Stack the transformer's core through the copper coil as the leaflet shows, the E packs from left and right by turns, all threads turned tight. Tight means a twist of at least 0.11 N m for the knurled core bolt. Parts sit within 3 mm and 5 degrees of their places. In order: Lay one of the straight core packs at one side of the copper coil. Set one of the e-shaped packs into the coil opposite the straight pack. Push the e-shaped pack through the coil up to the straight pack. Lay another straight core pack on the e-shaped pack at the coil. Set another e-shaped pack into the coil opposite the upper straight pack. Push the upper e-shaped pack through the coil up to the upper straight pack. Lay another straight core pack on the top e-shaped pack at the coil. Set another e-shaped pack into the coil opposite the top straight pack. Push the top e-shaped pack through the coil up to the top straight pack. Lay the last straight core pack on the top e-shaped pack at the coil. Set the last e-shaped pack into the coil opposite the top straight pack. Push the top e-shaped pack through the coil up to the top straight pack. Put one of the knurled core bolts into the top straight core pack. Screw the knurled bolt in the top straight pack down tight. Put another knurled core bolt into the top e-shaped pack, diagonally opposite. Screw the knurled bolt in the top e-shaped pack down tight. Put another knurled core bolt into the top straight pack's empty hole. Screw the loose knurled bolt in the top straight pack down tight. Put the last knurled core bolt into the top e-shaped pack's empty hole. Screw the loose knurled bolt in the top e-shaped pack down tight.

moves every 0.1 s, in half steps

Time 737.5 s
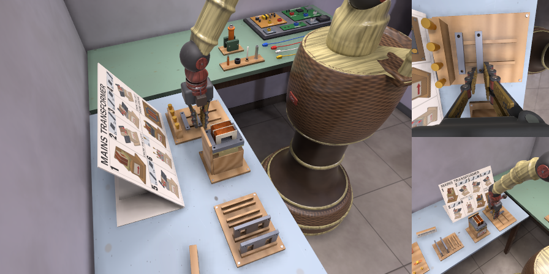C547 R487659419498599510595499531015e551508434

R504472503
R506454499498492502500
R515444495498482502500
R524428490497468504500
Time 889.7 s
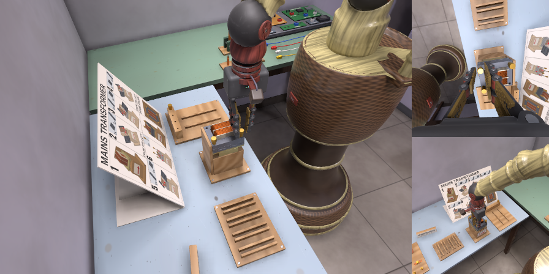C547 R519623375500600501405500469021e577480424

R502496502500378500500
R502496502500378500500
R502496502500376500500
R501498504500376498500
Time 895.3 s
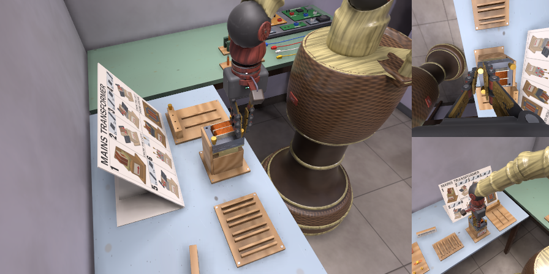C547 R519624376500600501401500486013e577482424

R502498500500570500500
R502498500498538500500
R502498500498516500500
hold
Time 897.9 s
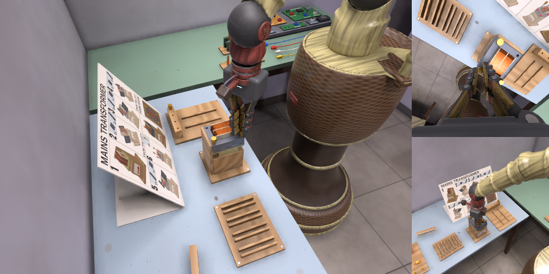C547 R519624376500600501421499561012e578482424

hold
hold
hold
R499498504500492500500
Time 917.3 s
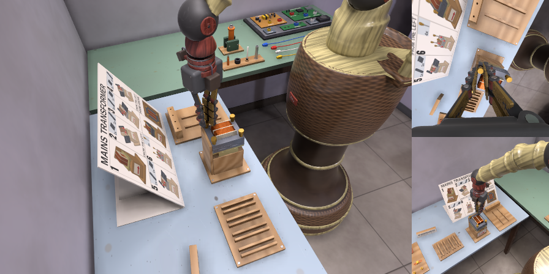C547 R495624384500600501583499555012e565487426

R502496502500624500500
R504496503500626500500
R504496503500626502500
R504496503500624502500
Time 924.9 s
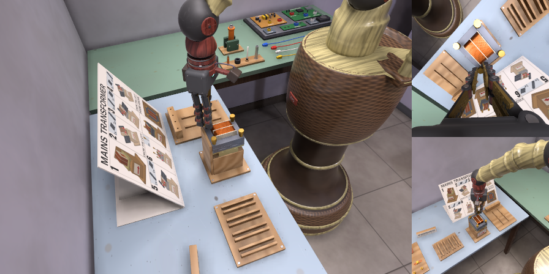C547 R495624385500600501453501412012e564486426

R502496500498624502500
R502496500498624502500
R502496500498626502500
R502496502500626502500
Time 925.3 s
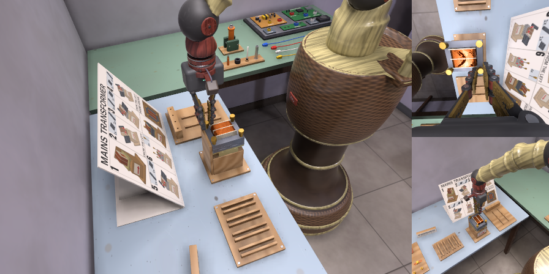C547 R495624385500600501402500480012e564486426

R502496502500624502500
R502496502500624502500
R502494502500620502510
R502494502500590502508
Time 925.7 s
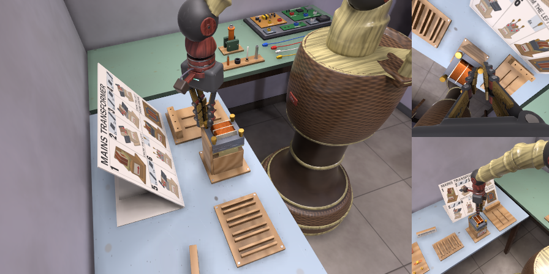C547 R495624384501600501420500560012e564487426

R502494502500554502500
R502494502500514502500
R502496502500480500500
R502496502500436500500
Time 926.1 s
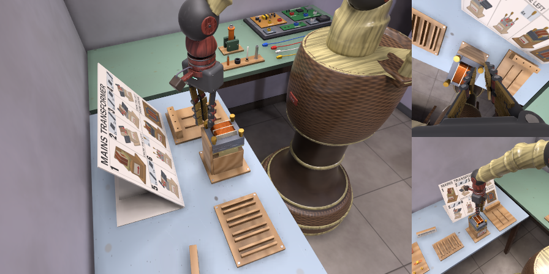C547 R495624384500600501422500562020e564486426

R500496502500400500500
R502494502500380500500
R502496502500376500500
R502496502500376500500
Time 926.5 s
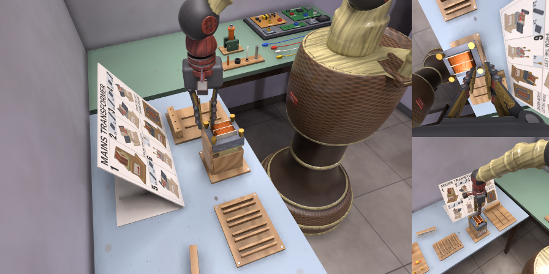C547 R495623384500600501401500484020e565486426

R502496502500378498500
R502496502500378498500
R502496502500376500500
R501498504500376500500
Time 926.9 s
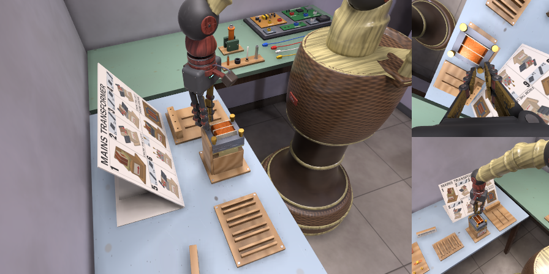C547 R495623384500600501448500414020e564486426

R502496502500378500500
R502496502500378500500
R502496502500376500500
R502496502500376498500
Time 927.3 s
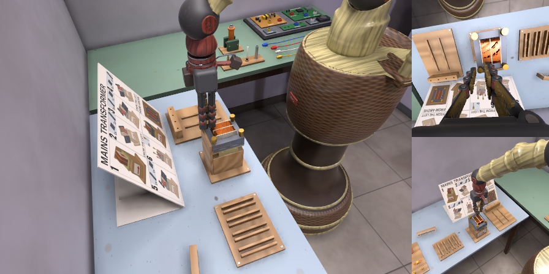C547 R495623384500600500532500405020e564486426

R502496502500376498500
R502498502500376500500
R502498502500378500500
R504496503500378500500
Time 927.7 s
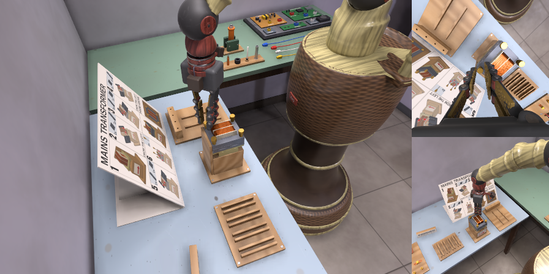C547 R495624384500600501593500463020e564486426

R502496502500376500500
R502496502500376500500
R502496502500376500500
R502496502500378500500
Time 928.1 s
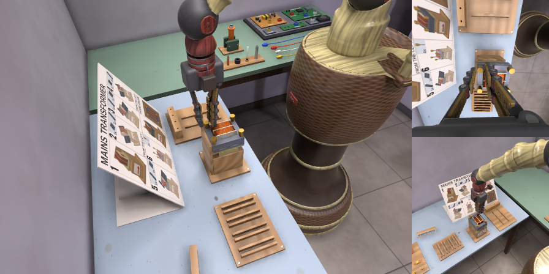C547 R495623384500600501588499548020e564486426

R502496502500378500500
R502498502500376500500
R502500502500376500500
R502500502500376500500
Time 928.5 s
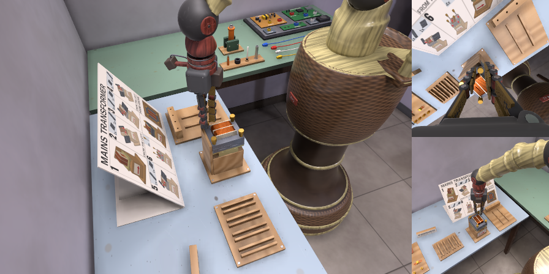C547 R495624384500600501520499598020e564486426

R502498502500384500487
R502496502500414500500
R502496502500450500500
R502496502500478500500
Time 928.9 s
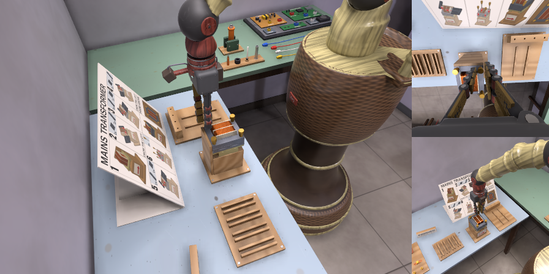C547 R495624384500600501468499595021e564486426

hold
hold
hold
hold
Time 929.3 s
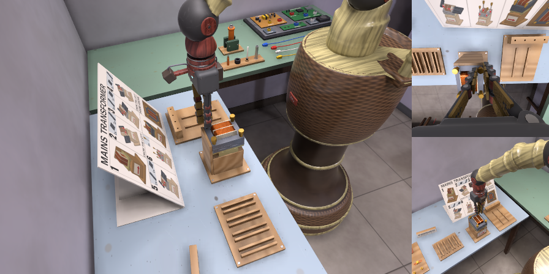C547 R495624384500600501467499594013e564486426

hold
R502496502500550500500
R502496502500598500500
R502496502500624500500
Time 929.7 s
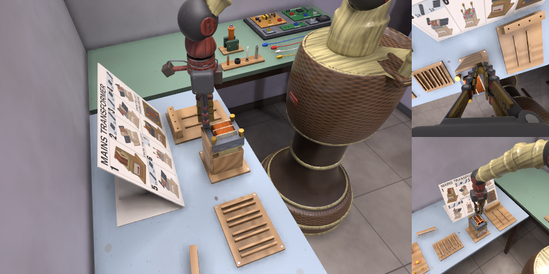C547 R495624384500600501509499600012e564486426

R504496503500624500500
R504496503500624502500
R504496503500624502500
R504496503498626500500
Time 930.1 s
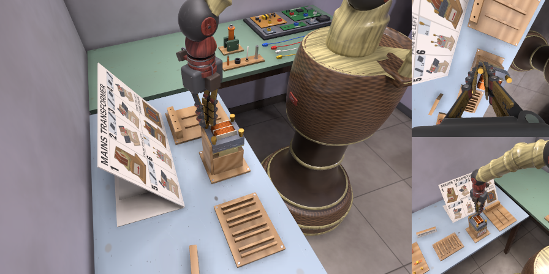C547 R495624385500600501583500556012e564486426

R504496503498626500500
R504496503500626500500
R504496503500624500500
R504496501500626500500
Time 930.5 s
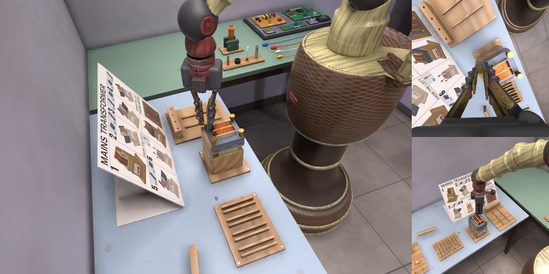C547 R495624385500600500596500472012e564486426

R504496501500626500500
R504496501500626500500
R504496501500624502500
R502496500500624502500
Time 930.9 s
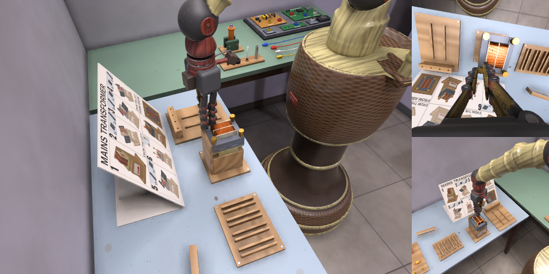C547 R495624385500600501539501408012e564486426

R502496500498626502500
R502496500498626502500
R502496500500626502500
R502496500500626502500
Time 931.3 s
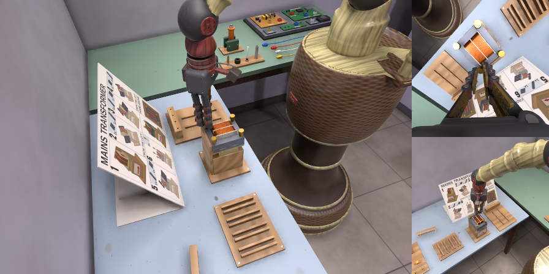C547 R495624385500600501453501412012e564486426

R502496500500626502500
R502496500500624502500
R502496502498624502500
R502496502498626502500
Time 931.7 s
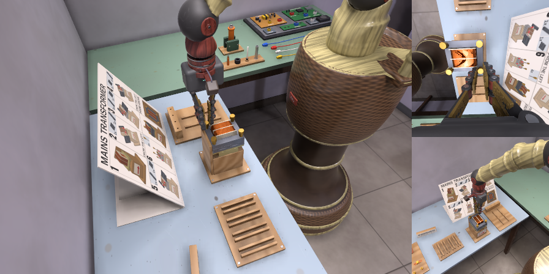C547 R495624385500600501402500480012e564486426

R502496502500626502500
R502496502500626502500
R502496502500620502510
R502496502500590500508
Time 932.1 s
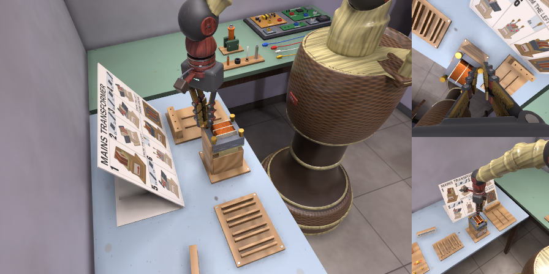C547 R495624384500600501420500560012e564486426

R502496502500552500500
R502496502500512500500
R502496502500480502500
R502494502500436500500
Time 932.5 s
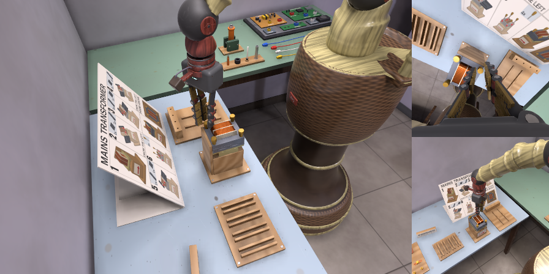C547 R495624384500600501422500562020e564486426

R502494502500400500500
R502494502500382500500
R502496502500378500500
R502496502500376500500
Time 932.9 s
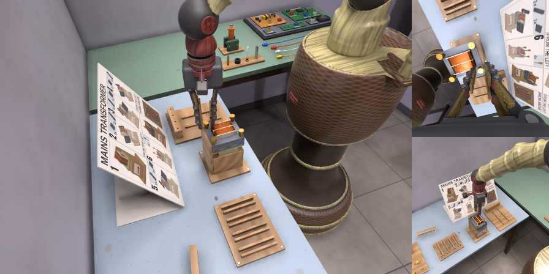C547 R495624384500600501401500485020e564486426

R502496502500376500500
R502496502500376500500
R502496502500378500500
R502496502500378500500
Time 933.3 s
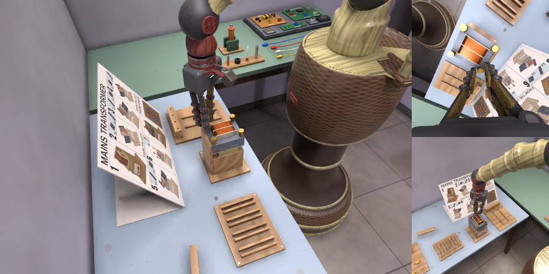C547 R495623384500600501448500415020e564486426

R501496504500376500500
R501496504500376498500
R502496502500376498500
R502498500500378500500
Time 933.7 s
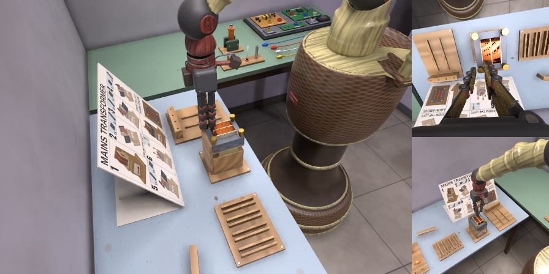C547 R495623384500600500532500405020e564486426

R502498502500378500500
R502496502500376500500
R502496502500376500500
R502496502500376500500
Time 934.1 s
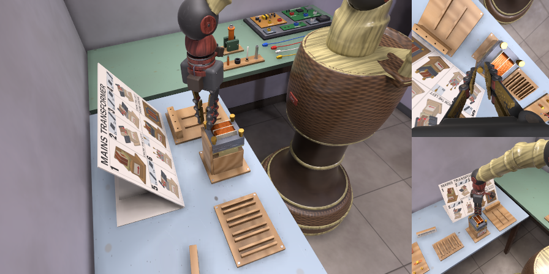C547 R495623384500600500593500463020e564486426

R502496502500376500500
R502496502500376500500
R502498502500378500500
R502498502500378500500
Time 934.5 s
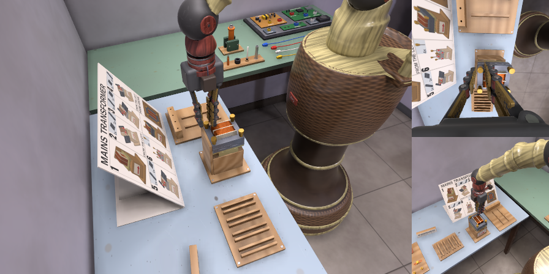C547 R495624384500600501588499547020e564486426

R502496502500376500500
R502498502500376500500
R504500503500376500500
R504500503500378500500
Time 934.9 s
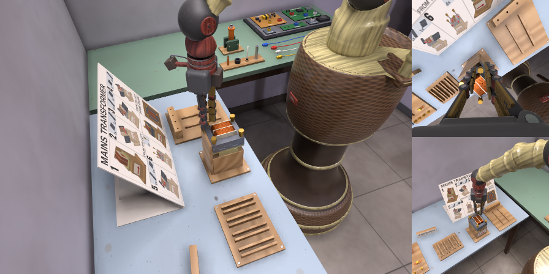C547 R495624384500600501520499598020e564486426

R502498502500384500479
R502496502500414500500
R502496502500450500500
R502496502500478500500
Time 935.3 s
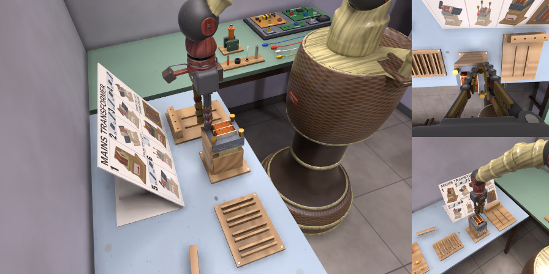C547 R495624384500600501468499595015e564486426

hold
hold
hold
hold
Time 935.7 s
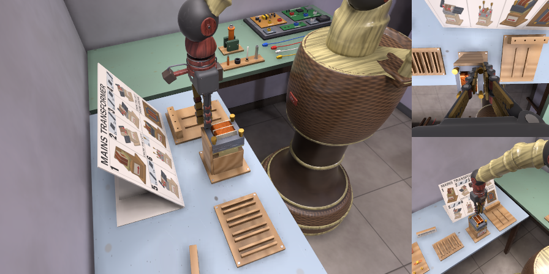C547 R495624384500600501466499594012e564486426

R504496503500548500500
R504496503500596500500
R504496503498620500500
R504496503498622500500
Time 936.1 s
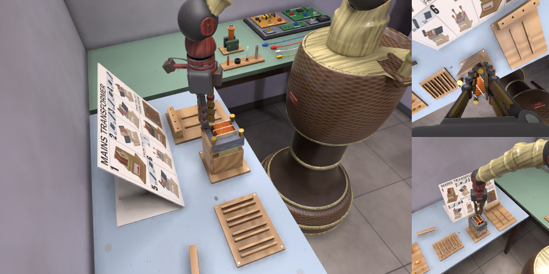C547 R495624384500600501528499596012e564486426

R504496503500622500500
R504496503500624500500
R504498503500624500500
R504498503500622500500
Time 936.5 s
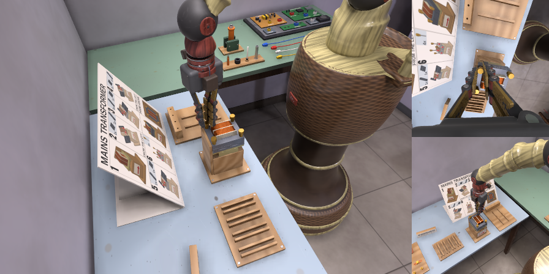C547 R495624385500600501591499542012e564486426

R504498501500622502500
R504498501500624502500
R504498501498624502500
R504498501498622500500
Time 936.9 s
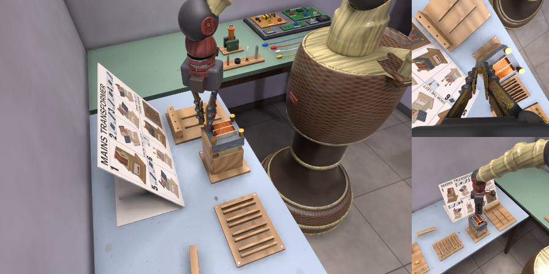C547 R495624385500600500591500460012e564486426

R502498500498622500500
R502498500500622500500
R502498500500624500500
R502498500500624502500
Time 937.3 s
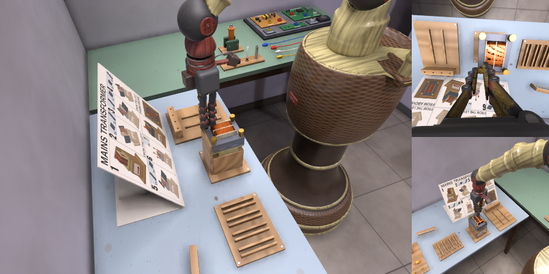C547 R495624385501600501530501405012e563486426

R502498500500624502500
R502498500500622502500
R502498500500622502500
R502498500500622502500
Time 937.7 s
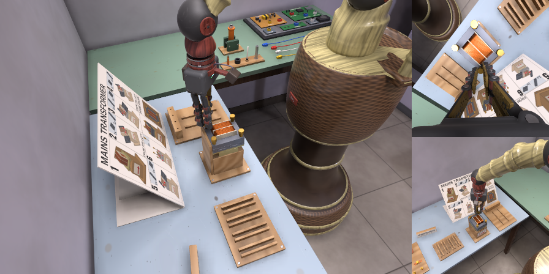C547 R495624385501600501448501414012e563486426

R502498502500624502500
R502498502500624502500
R502498502500622502500
R502498502500618502500
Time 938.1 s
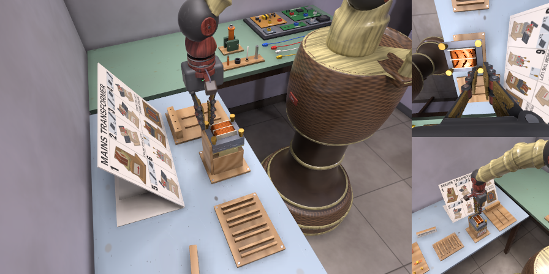C547 R495624385500600501402501482013e564486426

R502498500498598502500
R502498502500572502500
R502498502500538500500
R502498502500514500500
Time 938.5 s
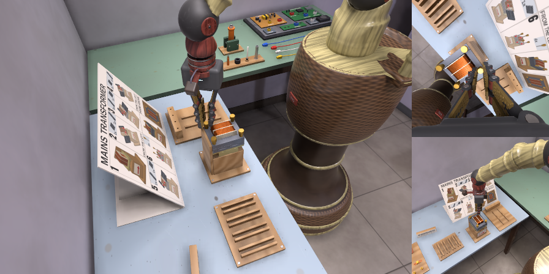C547 R495624385500600501403500525012e564486426

hold
hold
R502498502500522500500
R502498502500540500500
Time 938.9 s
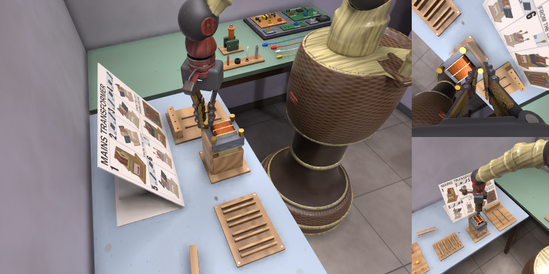C547 R495624384500600501406500534012e564486426

R502498502500532500500
R502498502500514502500
hold
hold
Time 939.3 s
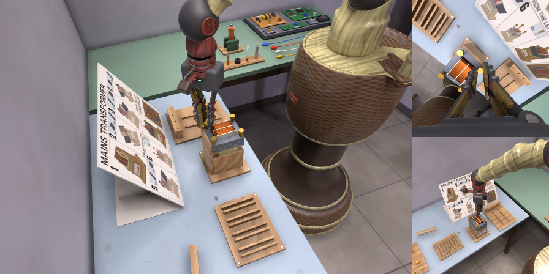C547 R495624384500600501410499543012e564486426

R502498502500522500500
R502498502500538500500
R502498502500532500500
hold
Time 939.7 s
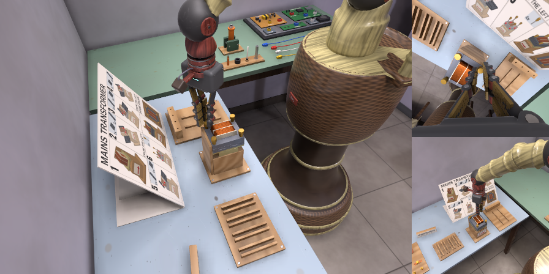C547 R495624384500600501419500559012e564486426

hold
hold
R502498502500502500512
hold
Re503518505
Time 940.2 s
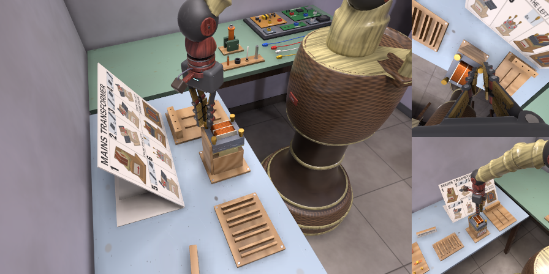C547 R495624384500600501420500560012e564486426

Re506518503
hold
hold
hold
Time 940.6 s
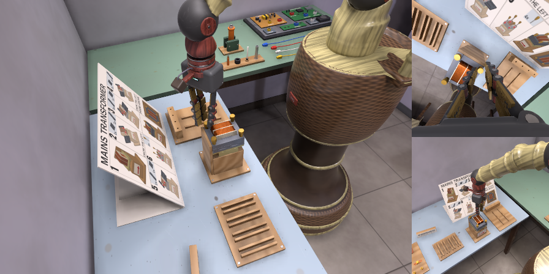C547 R495624384500600501420500560023e565488426

hold
R502492502
R502480502
R504464503498500502516
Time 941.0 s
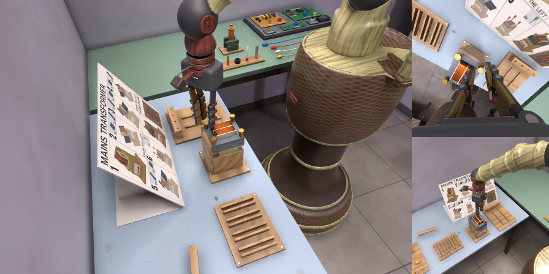C547 R495622384500600501420500560024e565487426

R508452503
R513440506500500500500
R517426505
R519422506
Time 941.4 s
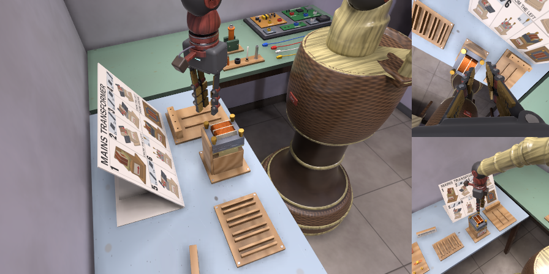C547 R497610385500600501420499560031e571481430

R517424505
R513438505
R509458504
R506478503
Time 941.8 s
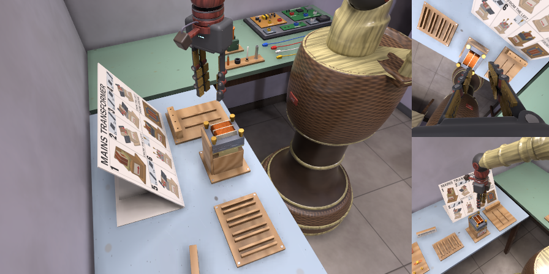C547 R500599385500600501420499560040e577476433

R504490503
hold
R502496502
hold
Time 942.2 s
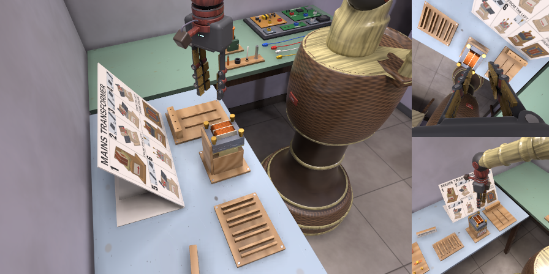C547 R500598385500600501420500560040e577476433

hold
hold
hold
hold
